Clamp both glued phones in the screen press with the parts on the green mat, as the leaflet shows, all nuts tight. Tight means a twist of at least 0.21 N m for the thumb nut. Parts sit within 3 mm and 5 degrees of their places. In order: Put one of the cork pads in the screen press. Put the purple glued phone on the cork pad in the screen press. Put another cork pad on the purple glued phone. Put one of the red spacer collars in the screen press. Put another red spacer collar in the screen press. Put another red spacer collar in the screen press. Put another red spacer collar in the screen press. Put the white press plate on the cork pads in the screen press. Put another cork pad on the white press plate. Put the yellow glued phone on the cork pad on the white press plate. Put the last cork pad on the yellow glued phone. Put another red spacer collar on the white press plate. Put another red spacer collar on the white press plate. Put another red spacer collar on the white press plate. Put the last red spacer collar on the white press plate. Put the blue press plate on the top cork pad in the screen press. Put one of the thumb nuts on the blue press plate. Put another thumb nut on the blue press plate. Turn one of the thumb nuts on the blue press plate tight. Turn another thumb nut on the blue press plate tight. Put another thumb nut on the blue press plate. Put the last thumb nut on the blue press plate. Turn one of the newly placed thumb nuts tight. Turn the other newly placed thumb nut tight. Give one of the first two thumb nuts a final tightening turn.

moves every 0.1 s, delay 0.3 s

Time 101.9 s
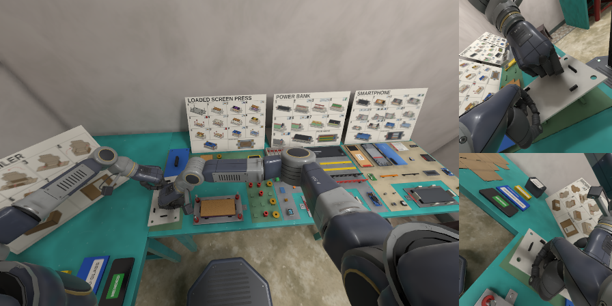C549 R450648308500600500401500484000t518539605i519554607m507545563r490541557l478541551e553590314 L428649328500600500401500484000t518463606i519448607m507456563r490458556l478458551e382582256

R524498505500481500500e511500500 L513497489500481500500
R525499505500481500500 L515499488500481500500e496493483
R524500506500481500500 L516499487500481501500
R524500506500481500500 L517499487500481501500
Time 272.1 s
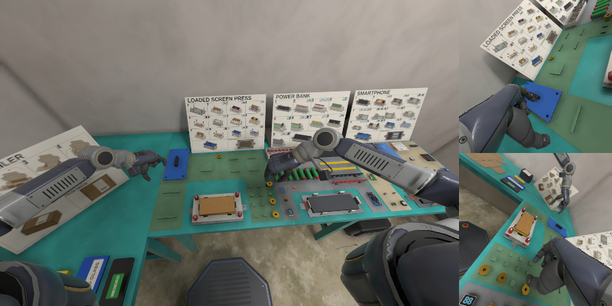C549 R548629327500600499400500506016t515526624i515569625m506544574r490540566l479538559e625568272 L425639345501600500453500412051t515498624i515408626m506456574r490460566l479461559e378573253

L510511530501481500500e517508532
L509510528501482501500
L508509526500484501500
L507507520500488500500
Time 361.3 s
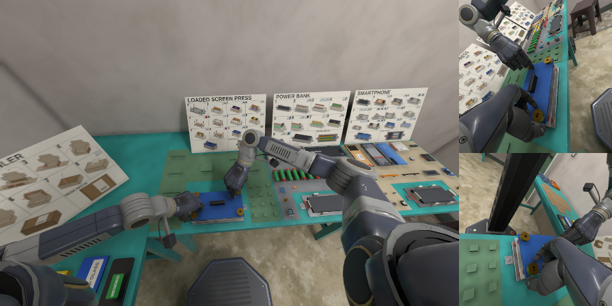C549 R512647324500600500443500418022t515521624i515572625m507544574r490540566l479539559e587591306 L470647300500600500423500436022t515479625i516427625m506457574r490460566l479461560e381586247

R503498519 L492499480
R505499516i500495500 L491500484
R509500512i501491500 L489501489i500508499
R513500508i502489500 L487501495i499510499
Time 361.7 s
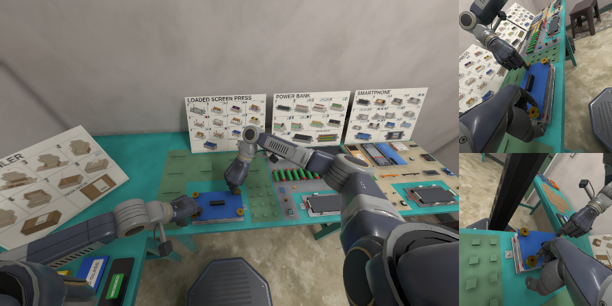C549 R513646329500600499443499418025t515521624i514578625m507544574r490540566l479539559e586590307 L469646295500600500423500436024t515479625i515422626m506457574r490460566l479461560e380585242

R515500502i502488499 L487501501i499508499
R515501495i502490499 L489500507i499505500
R512501488i502496499 L494500512i499501500
R507500486i501501500 L499500514i499500500
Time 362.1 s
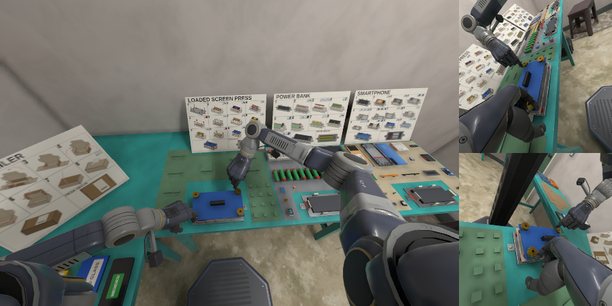C549 R516646334500600500442500418022t515521624i514573626m507544574r490540566l479539559e585588308 L464646291500600500423500436021t515479625i516429625m506457574r490460566l479461560e379580236

R502500485i500504501e508501495 L503500515i498496500
R497500485i499506501e505500497 L507500514i498492501
R493500488i498509501 L511500509i498488502
R489500491i498511502 L515500503i498486503
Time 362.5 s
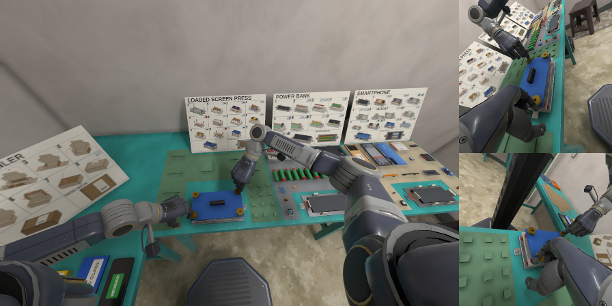C549 R520646330500600500443500418018t515521624i516565624m507544574r490540566l479539559e589590306 L462646296500600500423500436016t515478625i516437624m506457574r490460566l479461560e377576239

R487499496i498512502 L516500497i498485502
R486499503i497512501 L514500490i499490501
R489499510 L507500486
R493499514 L502499485i501504500
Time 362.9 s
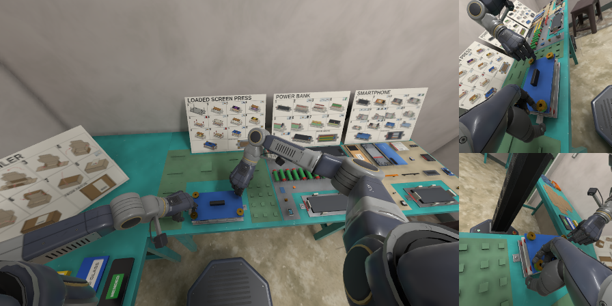C549 R517647325501600499443500418020t515522624i516569625m507544574r490540566l479539559e590590304 L465647300500600500423500436021t515478625i514427626m506457574r490460566l479461560e378579244

R498500514i499498500 L498500485i502507499
R504500513i500495500 L494500486i502510499
R509500510i501493500 L490500489i501512499
R511500507i502490499 L487500495i500513499
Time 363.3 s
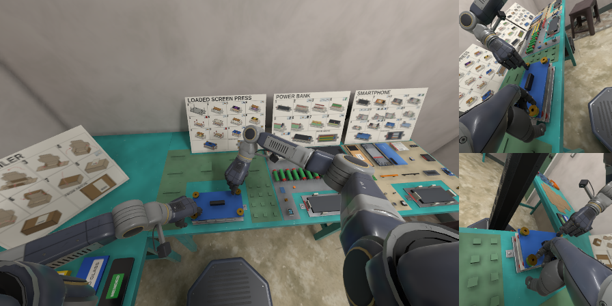C549 R513646329500600500443500418025t515522624i514580626m507544574r490540566l479539559e586590307 L468646294500600500423500436026t515479625i514419626m506457574r490460566l479461560e380583242

R514500501i502488499e507496498 L487501502i500510499
R516500495i502488499 L489501507i499506499
R515500488i502492499 L495499510i499498500
R509500483 L500499513i499495501e499493518
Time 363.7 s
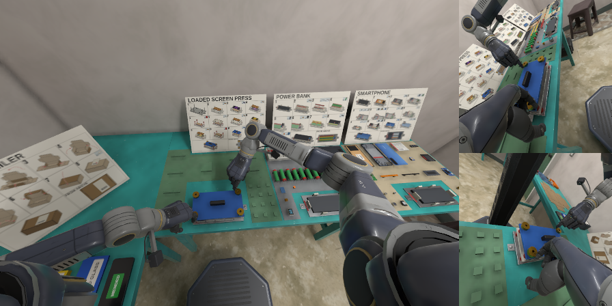C549 R516647334499600500442500419024t515521624i513578625m507544574r490540566l479539559e585589308 L464647291500600500423500436020t515479625i516430625m506457574r490460566l479461560e378579237

R502501482i501501501 L504500513i499493501
R497501485i500503501 L508500513i499489501
R493501488i500507502 L512500510i498485502
R490500491i499510502 L516500505i498481503
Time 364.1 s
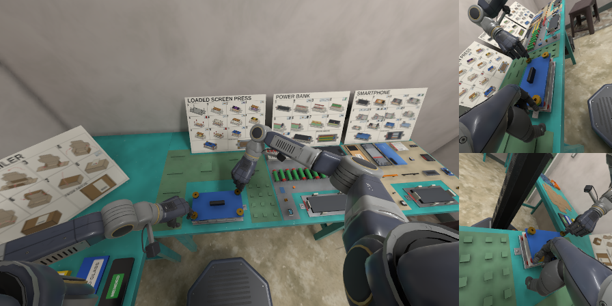C549 R520647330500600500443500418018t515521624i516565624m507544574r490540566l479539559e589589306 L461647296500600500423500436016t515478625i516437624m506457574r490460566l479461560e377574240

R487500497i498513502 L517500497i498481502
R486500503i497513502 L514500490i500489501
R487499509i497510501 L507500487i500501500
R491499514 L501500486i501507500
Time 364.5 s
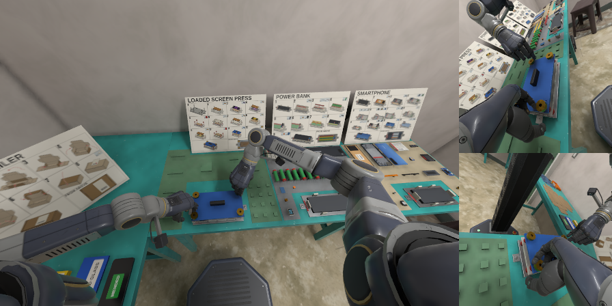C549 R518647325501600499443500418018t515522624i518565624m507544574r490540566l479539559e590591304 L466647299500600500423500436023t515478625i514424626m506457574r490460566l479461560e378578246

R497500516i498498500e491493508 L496500486i501508500
R504500514i499495500 L494500486i501508499
R509499510i500493499 L490500489i501511499
R511499506i501490499 L487500494i500513498
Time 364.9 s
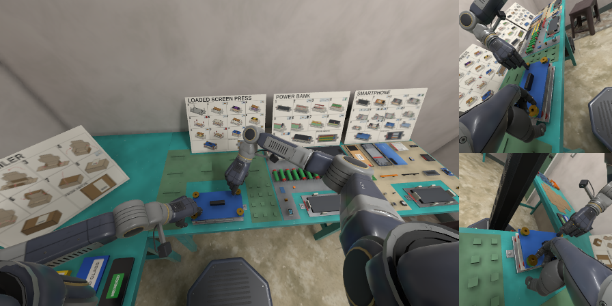C549 R513647329500600499443500418026t515521624i514581626m507544574r490540566l479539559e586590307 L468647294500600500423500436026t515479625i514419626m506457574r490460566l479461560e380582244

R514500501i502489499 L486500501i499511499
R515500494i502489499 L488500507
R513500488i502494499 L495500511i499500500
R509500484 L500499513i500497500
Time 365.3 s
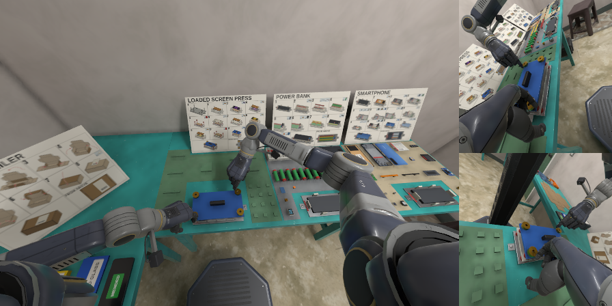C549 R516647334499600500442500419024t515521624i513577626m507544574r490540566l479539559e585589308 L464647291500600500423500436020t515479625i516430625m506457574r490460566l479461560e378578238

R502500483i500502501 L503499514i499493501
R497500485i500504501 L507500513i499490502
R492500487i499507502 L512500510i498487502
R489500491i499511502e497500502 L515500504i498483503
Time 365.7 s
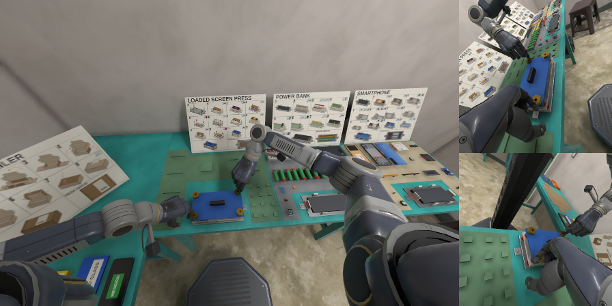C549 R520647330500600500443500418018t515521624i516565624m507544574r490540566l479539559e589590306 L461647296500600500423500436017t515478625i516437624m506457574r490460566l479461560e377573241

R487500497i498513502e492498506 L516500496i499484502
R486500503i497514502 L514500490i500491501
R487499510i497509501 L508500488i501501500
R491499514 L504500486i501506499
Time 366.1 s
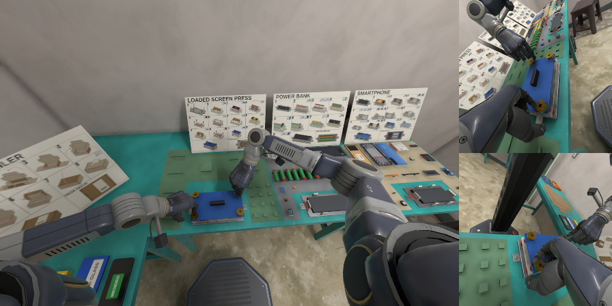C549 R517647325501600499443500418018t515522624i517565625m507544574r490540566l479539559e590590304 L465647299500600500423500436023t515478625i514424626m506457574r490460566l479461560e378577246

R498499515i499498499 L500500483i501507499
R504500514i499495499 L496499480i500506499
R509500510i500494499 L489499485i500506500
R512499506i501491499 L484500492
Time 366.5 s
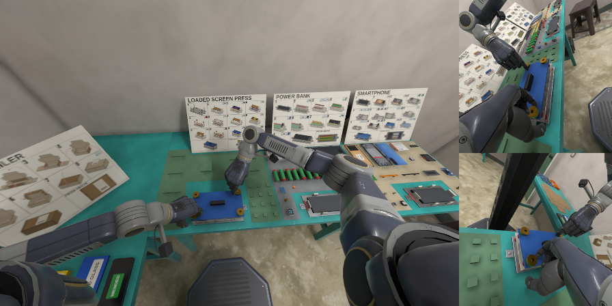C549 R513647329500600500443500418025t515521624i514580626m507544574r490540566l479539559e586590307 L469647294500600500423500436024t515479625i515422626m506457574r490460566l479461560e380582245

R514500501i502490499 L484500500i500501500
R516500495i502488499 L486500508
R520500489i503486499e515498493 L492499515
R523500483i503484499 L499498518
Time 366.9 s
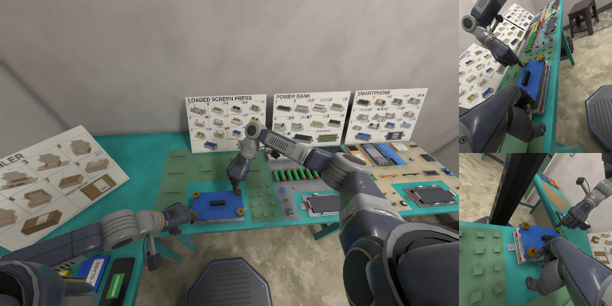C549 R516647334499600500442500418026t515521624i513581625m507544574r490540566l479539559e585589308 L464647289500600500423500436021t515479625i516429626m506457574r490460566l479461560e378576237

R520500475i504483499 L507498518
R516501467i504481498 L514498515
R511501465i504483497 L520497508
R505497495501500501500i504487497e496500503 L503497492 B500500500
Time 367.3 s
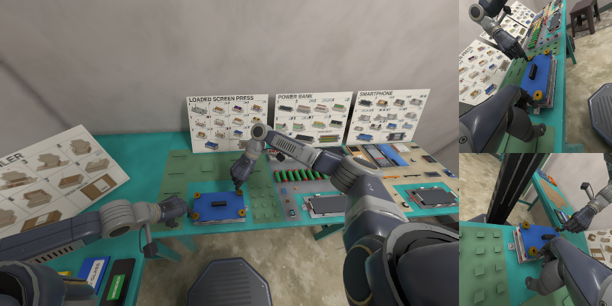C549 R519646332497600502438500421026t515521624i512580626m507544574r490540566l479539559e592589303 L461647295500600500423500436021t515478625i516428625m506457574r490460566l479461560e379569240

hold
Ri502494499
Ri499507502
Ri498510502
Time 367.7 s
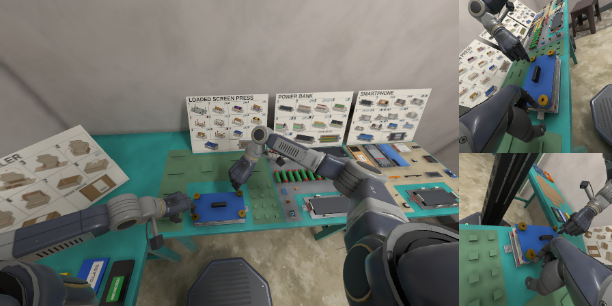C549 R517646330496600505434501425017t515521624i516563624m507543574r490540566l479539559e593591301 L462647297500600500423500436021t515478625i516428625m506457574r490460566l479461560e378572245

Ri498511502 L499501501
Ri497513502 L500493499i500499500
R499501497500500500500i497514502 L502486498
Ri497515502 L508487500
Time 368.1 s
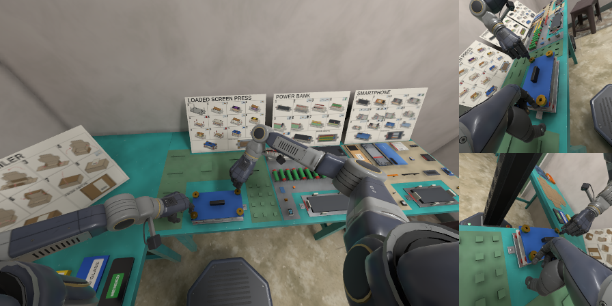C549 R517645331496600504436501423017t515522624i517563624m507544574r490540566l479539559e591590304 L461647299500600500423500436021t515478625i515428625m506457574r490460566l479461560e377570245

Ri497517502 L514491501
Ri497519502 L516496502499500500500
Ri497520502 L516500502499500499500
Ri497521502 L512501501
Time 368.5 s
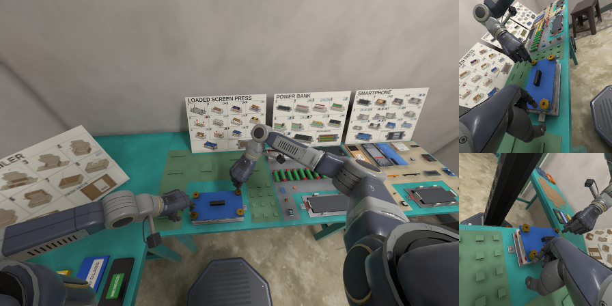C549 R517645331496600504437501423017t515522624i516564624m507544574r490540566l479539559e591590304 L463642299500600500423500436021t515478625i516427625m506457574r490460566l479461560e376568247

Ri497522502 L507500500
Ri497523502
Ri496524501
Ri496525501
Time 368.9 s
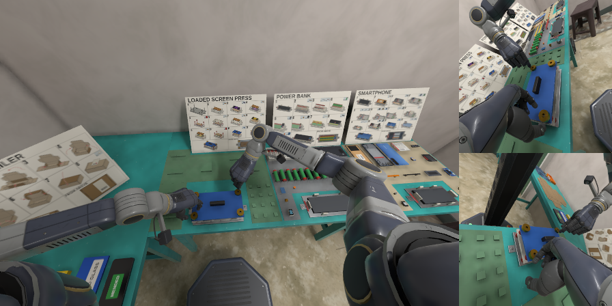C549 R517645331496600504437501423018t515522624i516566624m507544574r490540566l479539559e591590304 L469642300501600499423500436021t515478625i515427625m506457574r490460566l479461560e378574252

Ri496526501
Ri496527500
Ri496528500
Ri496528500
Ri496529499
Ri496530499
Ri496531499
hold
Ri496532498
Ri496532498 L498500498
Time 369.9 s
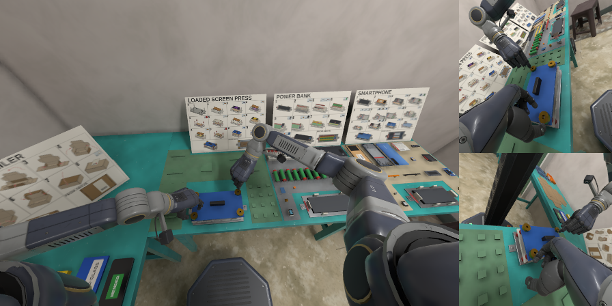C549 R518645332497600504437501423020t515521624i515569625m507544574r490540566l479539559e590590304 L469642300501600499423500436021t515478625i515427625m506457574r490460566l479461560e378575253

Ri496533498 L497500498
Ri496533498
hold
Ri496534497
hold
L499502498
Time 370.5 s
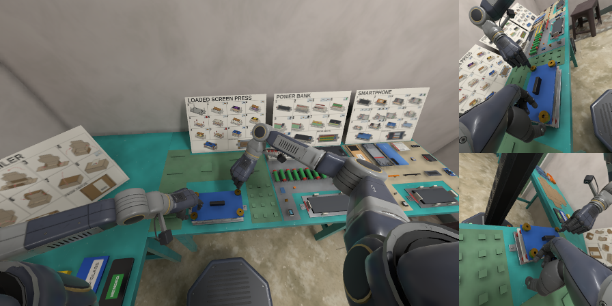C549 R518645332497600504437501423020t515521624i515570625m507544574r490540566l479539559e591590304 L469642300501600499423500436021t515478625i515427625m506457574r490460566l479461560e378575252

L500506497
Ri495534498 L500509496501500500500
L500509496
L500507497
L499505498
L498503498
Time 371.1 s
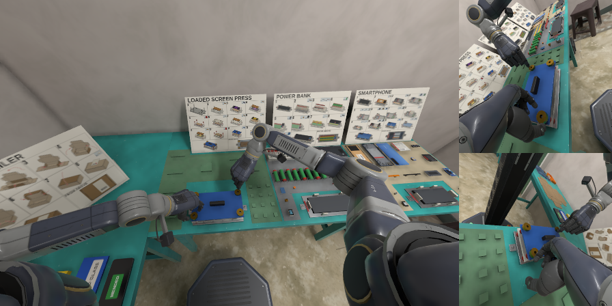C549 R518645332497600504437501423021t515521624i515570625m507544574r490540566l479539559e590589304 L470644299500600499423500436021t515478625i515427625m506457574r490460566l479461560e378577251

L498501498501500500500
Ri496533497
L499499499500500500500
hold
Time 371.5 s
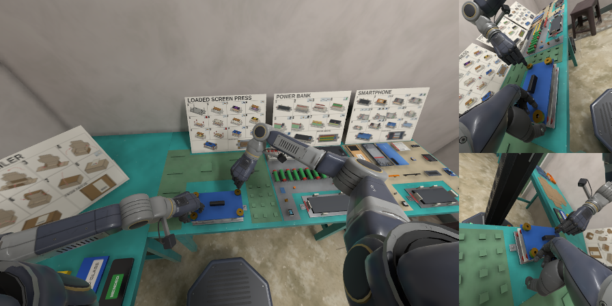C549 R518645332497600504437501423021t515521624i515571626m507544574r490540566l479539559e590589304 L470647299500600500423500436021t515478625i515427625m506457574r490460566l479461560e379580251

hold
R493496493 L498500498
R494491494
R493489493
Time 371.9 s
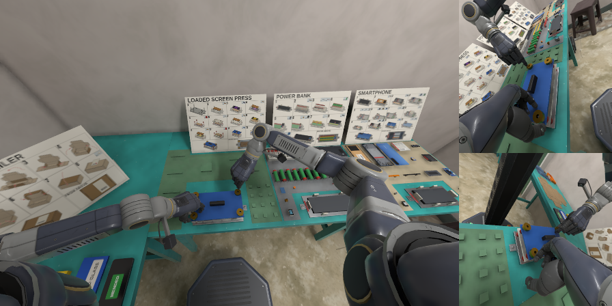C549 R518645332497600504437501423021t515521624i515571626m507544574r490540566l479539559e590589304 L470647299500600500423500436021t515478625i515427625m506457574r490460566l479461560e379580251

R494490493499500499500i501491501
R492495486498500499500i503474502
R488500481498501499500i503474502
R488502482498501499500i502485500
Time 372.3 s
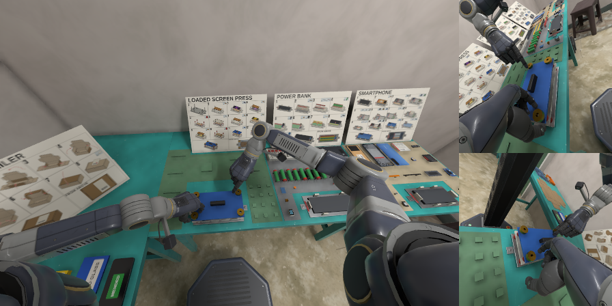C549 R517642331496600504437501422036t515521624i511602623m507544574r490540566l479539559e591589304 L470647299500600500423500436021t515478625i515427625m506457574r490460566l479461560e380580251

R491501485498500499500e496500502
R495500490
R497500494
hold
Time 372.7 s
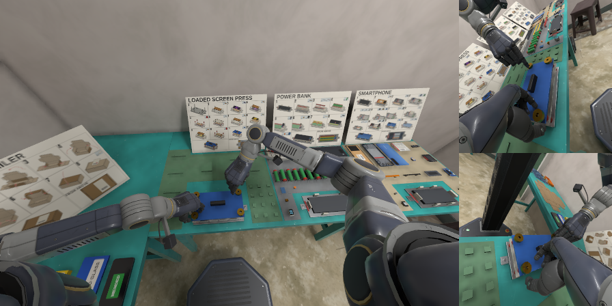C549 R512641324498600501436499423023t515521624i514575626m507544574r490540566l479539559e590590305 L470647299500600500423500436021t515478625i515427625m506457574r490460566l479461560e380580251

hold
hold
hold
hold
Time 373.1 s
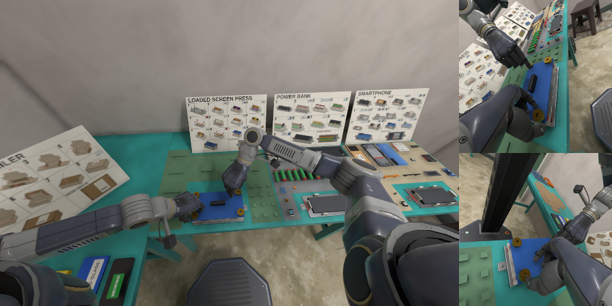C549 R510642322499600500437499423021t515522624i515573626m507544574r490540566l479539559e590590305 L470647299500600500423500436021t515478625i515427625m506457574r490460566l479461560e380580251

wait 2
R502504500500500499500
R504508502
R505509502
R505509502
R503507502500500499500
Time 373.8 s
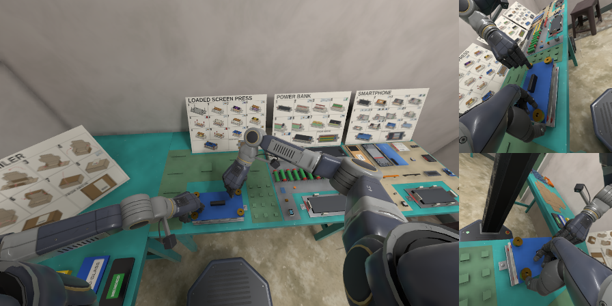C549 R511643322500600500437500423021t515522624i515573626m507544574r490540566l479539559e589590305 L470647299500600500423500436021t515478625i515427625m506457574r490460566l479461560e380580251

R502504501
hold
hold
hold
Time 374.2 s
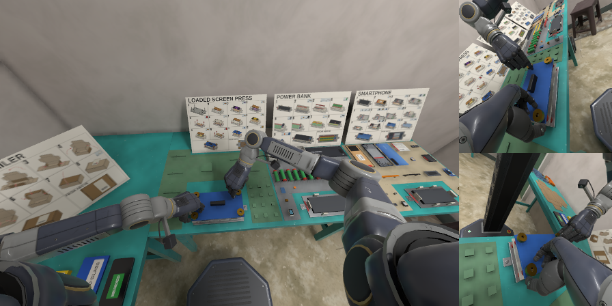C549 R512646323500600499437500423021t515522624i515573626m507544574r490540566l479539559e589592304 L470647299500600500423500436021t515478625i515427625m506457574r490460566l479461560e380580251

R501502499500501500500t500508500i500493500 L500501499500501500500t500494500i500508500
R501503499500502500500t500509500 L500503499500502500500i500510500
R500502499t500505500i500493500 Lt500494500i500505500
Ri500496499
R500501499t501508497i501490497m500500498r500500499l500500499 Lt500491498i501509498m500500499r500500499l500500499
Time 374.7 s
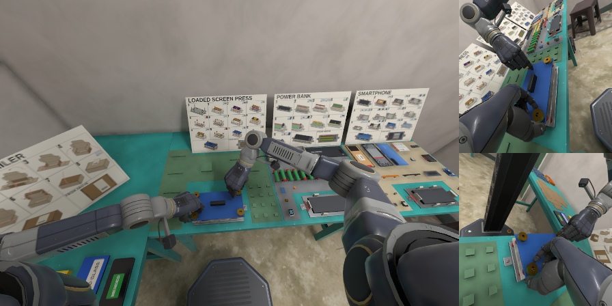C549 R513647323501600499436500423016t515525625i515569626m507544574r490540566l479539559e589592304 L470647299500600500423500437017t515476625i516431626m506457574r490460566l479461560e380580251

R500501499500501500500t502517495i503483495m500500497r500500497l500500497 L500501499500501501500t501483495i502517495m501500497r500500497l500500497
R500500499500506500500t502523492i503479492m500500497 L500501499500506501500t502477492i503523492
R501500499500513500500t502522493i503481493m500500497r500500497e510502492 L500501498500513500500m500500497r500500497l501500497
R501500499501518500500t502523493i503480493m500500497r500500497l501501498 L500501498500518500500t502478492i504523492m500500497r500500497l501499497
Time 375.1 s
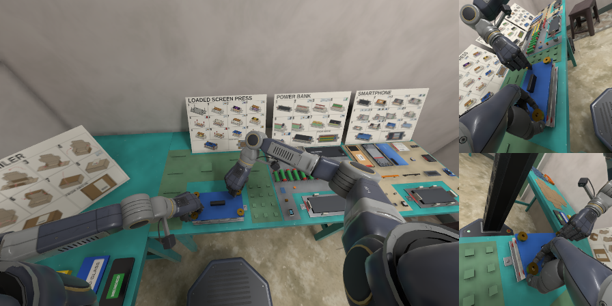C549 R513648324500600499435500424012t515527624i515564625m507544573r490540565l479539559e589592304 L470647299500600500422500438012t515472625i515433626m506457573r490460566l479461559e380580252

R500500499501522500500t504523493m500500497l501501498 L501501498499522500500m500500497r500500497
R500500500500523500500m500500497r500500497l501501498e508507490 L500501499499523501500t501479493m500500497r500500497l500500498e512459537
R501500500500523500500t507523493i503482493m500500497r500501497l500500498 L500501501500522501500m500500497r500500497l500500498e505494513
R500500500501523500500t508521494i503483494m500500497l500500498 L500501499500522500500e501517500
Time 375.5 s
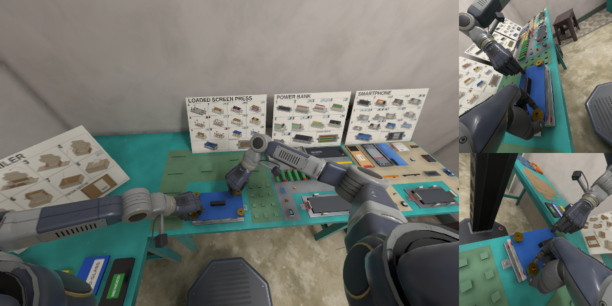C549 R513648323501600500420500439010t512528624i515562625m507544569r490540561l479540555e593594301 L470648299501600500410501456010t516470624i515435625m507456569r490460562l479460555e380569260

R500500500501525500500t510520494m500500497r500501498l500500498 L500501499500525500500t498478492m500500497r500499498l500499498
R501500501500528500500m500500497r500501498l500501498 L500501499500528500500
R501500500500530500500t511520494i502484494m500501498 L500501499500530500500
R501500500501530500500t512520494r500501499e512506482 L500501499500530501500m500499498r499499499l500499499
